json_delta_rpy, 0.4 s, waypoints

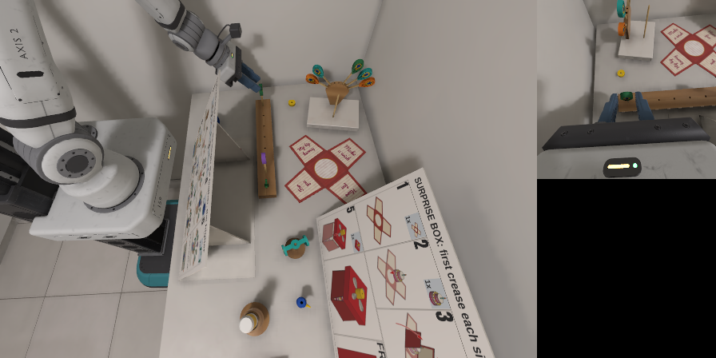R 435 300 118, 65 1 -76, 3 -100 1, 31. Camera 504 -273 636, -6 44 -90, 100 -1 -7

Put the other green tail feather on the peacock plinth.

{"arm": {"position": {"x": 11.2, "y": 0.1, "z": -21.1}, "rotation": {"roll": -0.3, "pitch": 0.1, "yaw": 0.0}}}
